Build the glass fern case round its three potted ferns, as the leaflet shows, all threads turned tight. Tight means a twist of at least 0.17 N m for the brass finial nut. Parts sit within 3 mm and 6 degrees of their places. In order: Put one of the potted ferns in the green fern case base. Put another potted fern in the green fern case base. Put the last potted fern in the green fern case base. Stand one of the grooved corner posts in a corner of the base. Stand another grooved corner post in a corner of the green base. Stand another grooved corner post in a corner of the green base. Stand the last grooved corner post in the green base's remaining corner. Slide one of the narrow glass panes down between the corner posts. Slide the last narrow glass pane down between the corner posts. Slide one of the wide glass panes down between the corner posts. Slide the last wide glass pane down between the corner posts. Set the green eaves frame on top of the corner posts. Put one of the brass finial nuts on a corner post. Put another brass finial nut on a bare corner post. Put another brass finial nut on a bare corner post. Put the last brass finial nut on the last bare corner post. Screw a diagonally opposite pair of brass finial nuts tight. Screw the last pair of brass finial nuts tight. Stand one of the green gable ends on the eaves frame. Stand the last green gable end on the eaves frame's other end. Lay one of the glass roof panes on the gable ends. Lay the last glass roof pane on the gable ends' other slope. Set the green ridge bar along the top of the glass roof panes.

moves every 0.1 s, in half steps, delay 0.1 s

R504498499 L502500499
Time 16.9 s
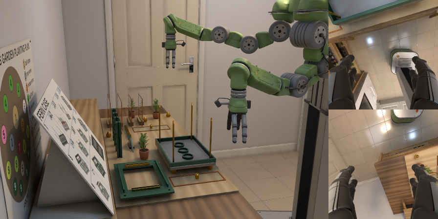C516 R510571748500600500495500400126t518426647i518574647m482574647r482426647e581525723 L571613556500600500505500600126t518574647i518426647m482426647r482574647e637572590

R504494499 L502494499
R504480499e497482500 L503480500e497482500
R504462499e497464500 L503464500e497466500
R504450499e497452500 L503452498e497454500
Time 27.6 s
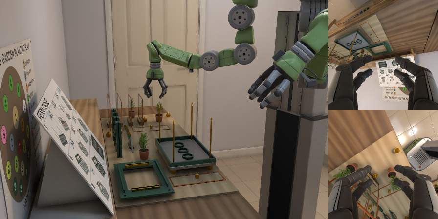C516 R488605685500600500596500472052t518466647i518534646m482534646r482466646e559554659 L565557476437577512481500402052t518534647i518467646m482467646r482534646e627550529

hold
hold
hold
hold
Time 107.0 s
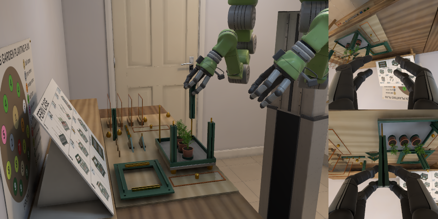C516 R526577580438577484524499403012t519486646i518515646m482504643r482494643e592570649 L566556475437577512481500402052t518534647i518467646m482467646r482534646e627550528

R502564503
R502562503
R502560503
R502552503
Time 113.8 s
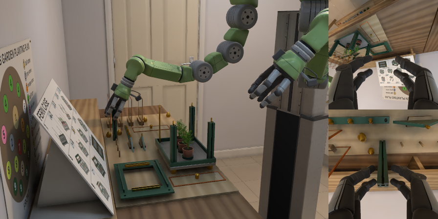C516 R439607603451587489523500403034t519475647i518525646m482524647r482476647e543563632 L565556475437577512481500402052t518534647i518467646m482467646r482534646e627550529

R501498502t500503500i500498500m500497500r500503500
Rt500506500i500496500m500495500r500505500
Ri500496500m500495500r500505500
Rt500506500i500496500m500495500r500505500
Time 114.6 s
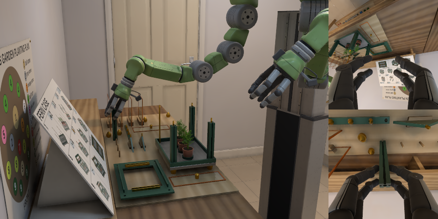C516 R439607603451587489523500403017t519486647i518519647m482515647r482485647e543563632 L565556475437577512481500402052t518534647i518467646m482467646r482534646e627550529

Rt500500499m500495500r500505500
Rt500508497i500489497m500491497r500508497
Rt500521490i500472488m500477487r500523487
Rt500530483i500460477m500466476r500534476
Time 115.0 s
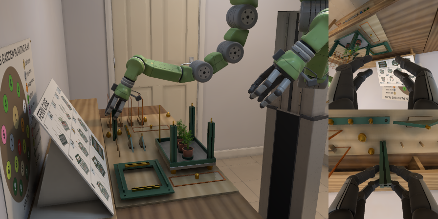C516 R439607603451587489523500403014t519488647i518518646m482506644r482494644e543563632 L565556475437577512481500402052t518534647i518467646m482467646r482534646e627550529

R501494502t500530482i500458474m500468477r500532477
R503474500t500529483i500459475m500470479r500530479
R508450501t500528484m500471480r500530480
R535436497i500460476r500529480
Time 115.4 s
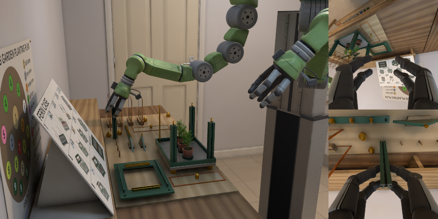C516 R439602603451587489523500403013t519489646i518518646m482505643r482495643e543562632 L565556475437577512481500402052t518534647i518467646m482467646r482534646e627550529

R566432493t500527484r500529481
R585430489i500460477m500472481
R591430487r500528481
R592432484i500461477
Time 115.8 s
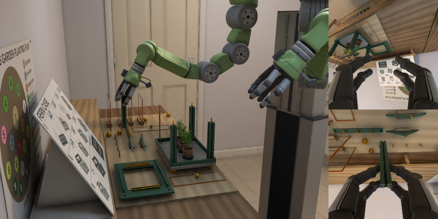C516 R453589601451586488523500403013t519489646i518518646m482505643r482495643e550564632 L565556475437577512481500402052t518534647i518467646m482467646r482534646e627550529

R590432478
R585432467
R578432454
R570432440e517466476
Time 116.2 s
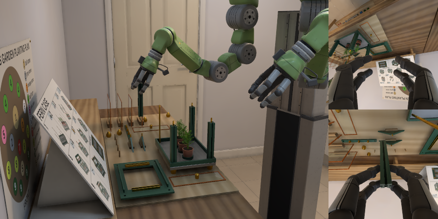C516 R474573594451586488523500403013t519489646i518518646m482505643r482495643e561562631 L565556475437577512481500402052t518534647i518467646m482467646r482534646e627550529

R563432433
R556436433
R549442438
R542450448
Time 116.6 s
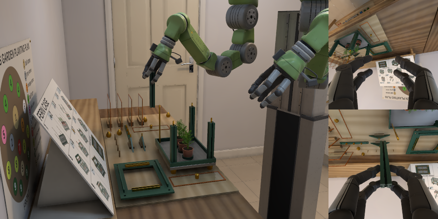C516 R486559579451586489523500403013t519489646i518518646m482505643r482495643e563554624 L566556475437577512481500402052t518534647i518467646m482467646r482534646e627550529

R534462461
R523482474500498500500
R512500486
R507506495
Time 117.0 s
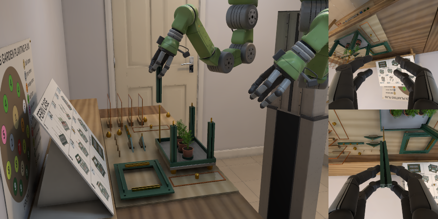C516 R491555572451586489523501403013t519489646i518518646m482505643r482495643e564551620 L566556475437576512481500402052t518534647i518467646m482467646r482534646e627550529

hold
hold
hold
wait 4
R502500506497500500500
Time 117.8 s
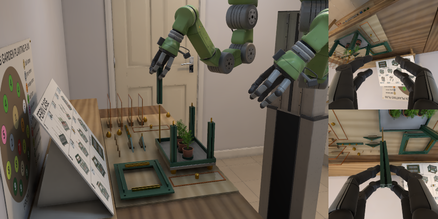C516 R491556572451586489523500403013t519489646i518518646m482505643r482495643e564551620 L566556475437576512481500402052t518534647i518467646m482467646r482534646e627550529

R500502507496500498500
R500504510496498498500t499526485
R499504508496498501500
R502506506
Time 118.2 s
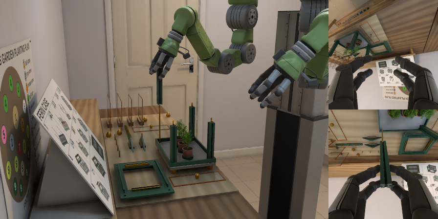C516 R491556573452587486524498403013t519489646i518518646m482505643r482495643e564552621 L566556475437576512481500402052t518534647i518467646m482467646r482534646e627550529

R502506503499500498500
R502508503
R501508502
hold
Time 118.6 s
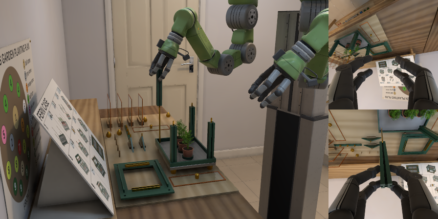C516 R491558573452587485524497403013t518489646i518518646m482505643r482495643e564554622 L566556475437577512481500402052t518534647i518467646m482467646r482534646e627550529

hold
R501498504
hold
hold
hold
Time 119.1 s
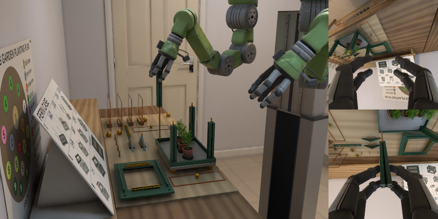C516 R491559573452587485524497403013t518489646i518518646m482505643r482495643e564554622 L566556475437577512481500402052t518534647i518467646m482467646r482534646e627550529

R502520503500502500500
R502542503
R502558503497504500500
R501562504497504500500
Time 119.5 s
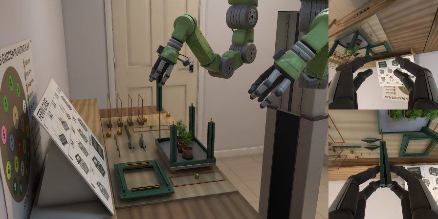C516 R491567573452587486522496403013t518489646i518518646m482505643r482495643e566559624 L566556475437577512481500402052t518534647i518467646m482467646r482534646e627550529

R501564504t501526485i500460476
R501564504
R502564503
R502564503
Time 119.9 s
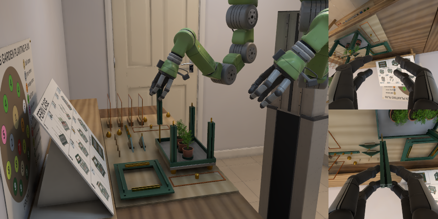C516 R490581573452587486522496402013t519489646i518518646m482505643r482495643e569567627 L565556475437577512481500402052t518534647i518467646m482467646r482534646e627550529

R502562503
R502560503
R502552503
R502542503
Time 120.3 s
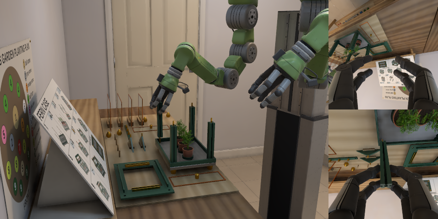C516 R491595573452587486522496402013t519489646i518518646m482505643r482495643e573572630 L566556475437577512481500402052t518534647i518467646m482467646r482534646e627550529

R501528504
R501518504
R500508503
hold
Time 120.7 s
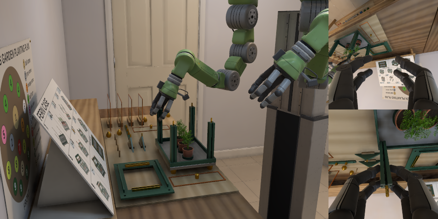C516 R490599573452587486522496402013t519489646i518518646m482505643r482495643e574573631 L566556475437576512481500402052t518534647i518467646m482467646r482534646e627550529

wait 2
Rt500520490i500468484m500478487r500522487
Rt500507497i500488496m500492496r500508496
Rt500499500i500500501m500501500r500499500
Rt500499500i500501500
Rt500499500i500501500m500501500r500499500
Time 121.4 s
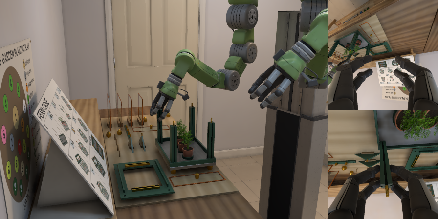C516 R490599573452587486522496402017t519487646i518520647m482507644r482493643e573573631 L566556475437576512481500402052t518534647i518467646m482467646r482534646e627550529

Rt500498500i500501500m500501500r500499500
Rt500493500i500505500m500507501r500493501
Rt500490500i500508499m500512502r500488502
Rt500493500m500512502r500488502
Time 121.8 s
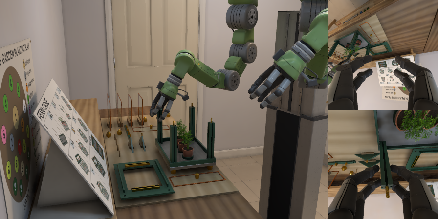C516 R490599573452587486522496402028t519481646i518525647m482513645r482487644e574573631 L565556475437577512481500402052t518534647i518467646m482467646r482534646e627550529

Ri500502500m500509502r500491502
Ri500498500
Ri500496500m500503501r500497501
Ri500496500
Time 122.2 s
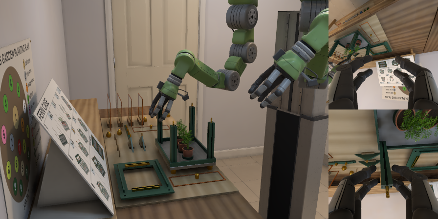C516 R490599573452587486522496402032t519478646i518526646m482522647r482478646e574573631 L566556475437576512481500402052t518534647i518467646m482467646r482534646e627550529

hold
Rm500501500
hold
R502496503
R502476503
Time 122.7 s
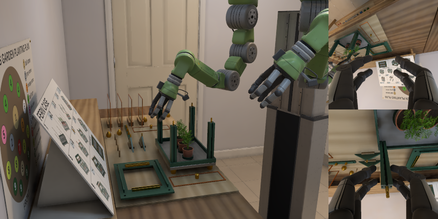C516 R490599573452587486522496402030t519478646i518523646m482523647r482478647e574573631 L566556475437577512481500402052t518534647i518467646m482467646r482534646e627550529

R501450502
R501422504
R498412514499502498500e480462485
R489438550495512493500
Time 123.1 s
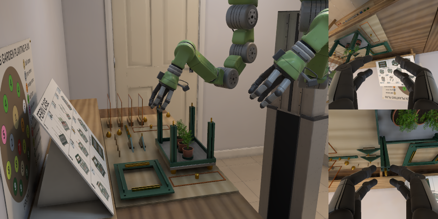C516 R490585574452587485521495402029t519478646i518523646m482523647r482477647e571568628 L566556475437576512481500402052t518534647i518467646m482467646r482534646e627550529

R479474588491522487500
R475494606488532484500
R472498608486540480500
R473500607485548476500
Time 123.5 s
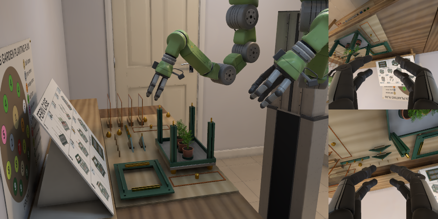C516 R485581595460591487498485401029t519478646i518523646m482523647r482477647e568566634 L566556475437576512481500402052t518534647i518467646m482467646r482534646e627550529

R472498606485552476500
R472498603488554476500
R476500601490556475500
R476502601491556477500
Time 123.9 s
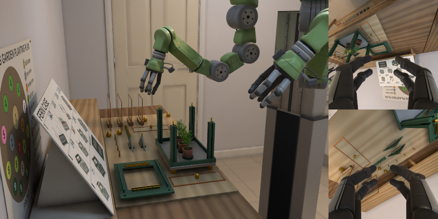C516 R480582617473596491456480412029t519478646i518523646m482523647r482477647e560562639 L565556475437576512481500402052t518534647i518467646m482467646r482534646e627550529

R476506601494556477500e464466525
R476512601495558476500e464460525
R476518601497558478500e464462528
R476522601499554481500e460472531
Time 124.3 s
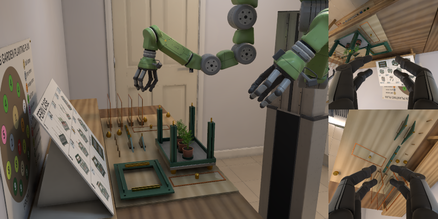C516 R475584636486599495424486436029t519478646i518523646m482523647r482477647e555556643 L565556475437576512481500402052t518534647i518467646m482467646r482534646e627550529

R475524599501550484500
R477522592502542486500
R482520582505534489500
R485518569504524492500
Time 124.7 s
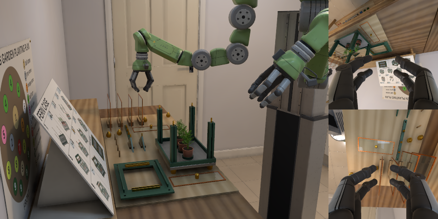C516 R469590659498600498405498469029t519478646i518523646m482523647r482477647e544551652 L565556476437577512481500402052t518534647i518467646m482467646r482534646e627550529

R489516554502516496500
R493516532502510499500
R499518516
R501512504
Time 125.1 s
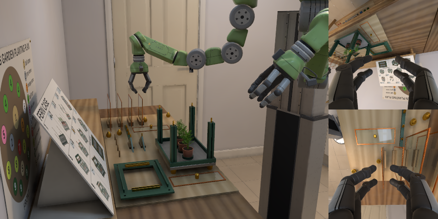C516 R467594667501600499403501477029t519478646i518523646m482523647r482477647e540552655 L565556476437577512481500402052t518534647i518467646m482467646r482534646e627550529

hold
hold
hold
hold
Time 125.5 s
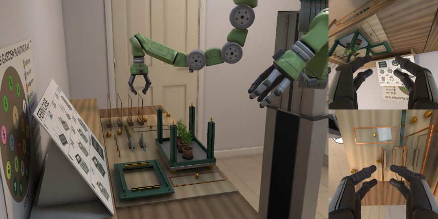C516 R467595667500600500403500477029t519478646i518523646m482523647r482477647e540552655 L565556476437577512481500402052t518534647i518467646m482467646r482534646e627550529

hold
hold
R504498499
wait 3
R503518500t500504500i500496500m500495500r500505500
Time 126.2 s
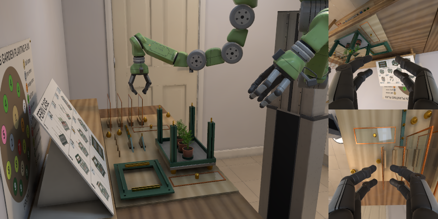C516 R468594667500600500403500477029t519478646i518523646m482523647r482477647e541552655 L565556476437577512481500402052t518534647i518467646m482467646r482534646e627550529

R503538498501498502500
R503544498i500495500r500504500
R503542500t500505498i500492497m500491497r500508497
R503534500t500501500i500499500m500499500r500501500
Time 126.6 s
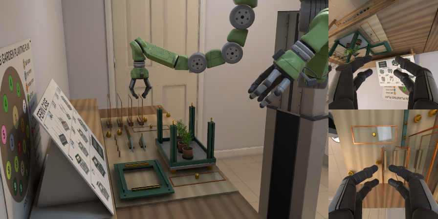C516 R468602667500600500403500476021t519482646i518519646m482518647r482482647e542558655 L565556476437577512481500402052t518534647i518467646m482467646r482534646e627550529

R503522500i500501501r500499501
R503510500
R503502500
Rm500501500r500499500
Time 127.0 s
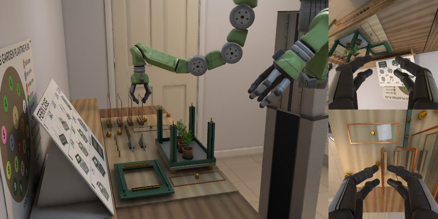C516 R468607667500600500403500476020t519482646i518518647m482517647r482483647e543559654 L565556476437577512481500402052t518534647i518467646m482467646r482534646e627550529

hold
Rt500502500i500497500m500497500r500504500
Rt500504500i500495500m500495500r500506500
Rt500504500i500495500m500495500
Rt500504500i500495500m500495500r500506500
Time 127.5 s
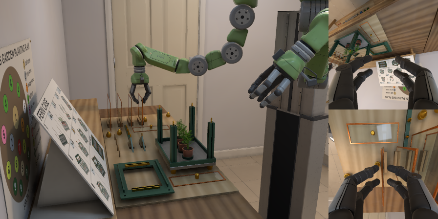C516 R468607667500600500403500476014t519485646i518515647m482514647r482486647e543559654 L565556476437577512481500402052t518534647i518467646m482467646r482534646e627550529

Rt500504500i500495500m500495500r500506500
Rt499504500i500495500m500495500r500506500
Rt499504501i500494500m500495500r500506500
Rt500504501i500494500m500495500r500502500
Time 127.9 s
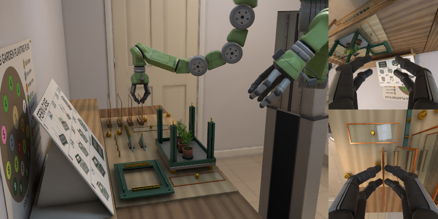C516 R468607667500600500403500476003t518490646i518510647m482509647r482492647e543559654 L565556476437577512481500402052t518534647i518467646m482467646r482534646e627550529

R501496502t500505500i500499500m500500499r500501499
R503478500498500501500t500506497i500490495m500490495r500513494
R503454498498498504500t500517489i500473483m500473484r500530482
R512438482495494513500t500527481i500460470m500460471r500541470
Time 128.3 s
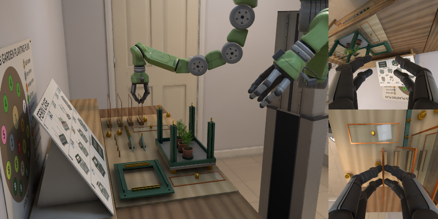C516 R468604667499600500403499476000t518493647i518508647m482508647r482494647e543558655 L565556476437577512481500402052t518534647i518467646m482467646r482534646e627550529

R522430462491488521500t500528480i500458467m500458467r500542466
R530430439489482523500t500527481i500459468m500458468r500542467
R536432423491478521500t500527482i500459469
R537434415492474520500
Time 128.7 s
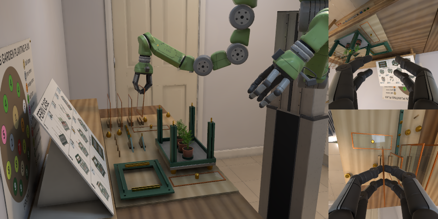C516 R472589657484598493407483467000t518495645i518507646m482507646r482495646e553560651 L565556476437577512481500402052t518534647i518467646m482467646r482534646e627550529

R536434413496472518500e543492474
R535434414499472516500e536482475
R536434413502470513500e533472474
R536434413503468510500e530464476
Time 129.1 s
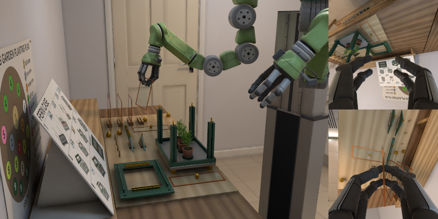C516 R479575638473595487419470450000t518495645i518507646m482507646r482495646e562557646 L565556475437577512481500402052t518534647i518467646m482467646r482534646e627550529

R537434415504466509500e523460477
R537436415507466507500e514460475
R536440413510466507500e508464473
R537450407509464506500e504472470
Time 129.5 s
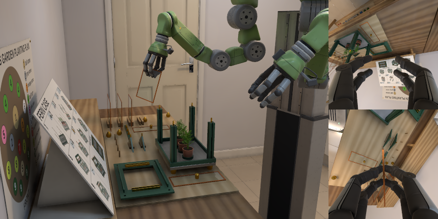C516 R487562619470594485436468430000t518495645i518507646m482507646r482495646e566548640 L566556475437577512481500402052t518534647i518467646m482467646r482534646e627550529

R539460403509464506500e502478469
R540472401509466506500e502488464
R543484398509466506500
R543494398511464505500
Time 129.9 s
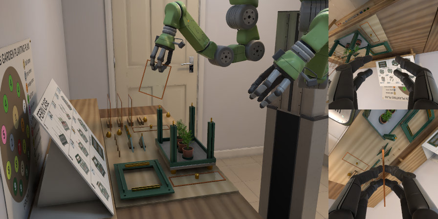C516 R495554597469594485458472414000t518495645i518507646m482507646r482495646e567545633 L565556475437577512481500402052t518534647i518467646m482467646r482534646e627550529

R543496398511464505500
R543498398510466503500
R541500399510468500500
R540498398510468497500
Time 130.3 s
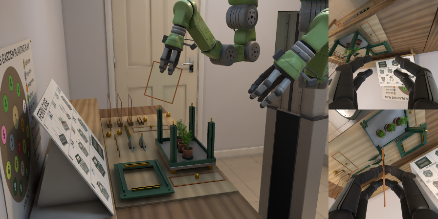C516 R504554574471595486483480404000t518495645i518507646m482507646r482495646e567542623 L566556475437577512481500402052t518534647i518467646m482467646r482534646e627550529

R540498398509468496500
R540498398510470493500
R540496398512472489500e489452432
R540496398512474486500e487436430
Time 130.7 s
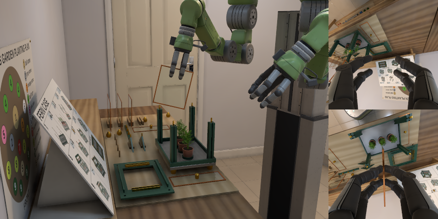C516 R512554554477597488502489401000t518495645i518507646m482507646r482495646e565537613 L565556475437577512481500402052t518534647i518467646m482467646r482534646e627550529

R538498402512478482500e484428428
R534498412511482480500e479432429
R529498423509484481500e479444432
R521506443506490484500
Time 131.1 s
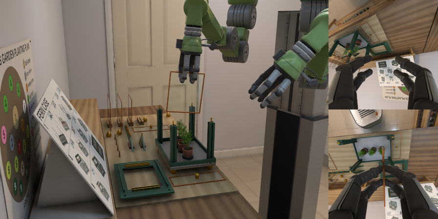C516 R521555530493600498520499402000t518495645i518507646m482507646r482495646e561518593 L566556475437577512481500402052t518534647i518467646m482467646r482534646e627550529

R515516465502496489500
R507522485498498494500
R502520499
R499512506
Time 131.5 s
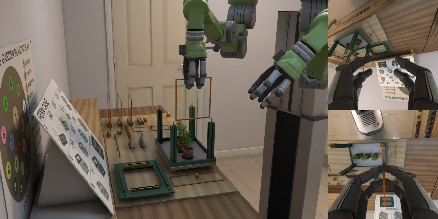C516 R524559523500600501524501403000t518495645i518507646m482507646r482495646e560519588 L565556475437577512481500402052t518534647i518467646m482467646r482534646e627550529

hold
hold
hold
Rt500526483i500459468m500458467r500541468
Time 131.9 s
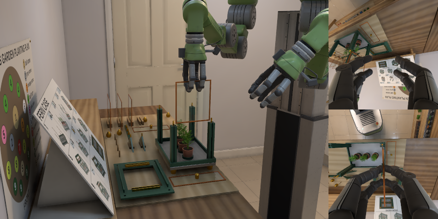C516 R524560523500600500524500403000t518495645i518507646m482507646r482495646e560520588 L566556475437577512481500402052t518534647i518467646m482467646r482534646e627550529

hold
hold
hold
hold
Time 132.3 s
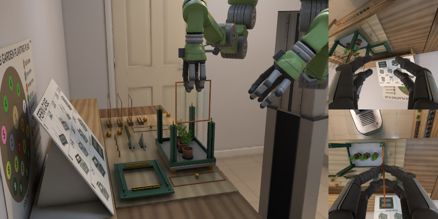C516 R524560523500600500523500403000t518495645i518507646m482507646r482495646e560520588 L566556475437576512481500402052t518534647i518467646m482467646r482534646e627550529

R502498506
R500498507
hold
hold
hold
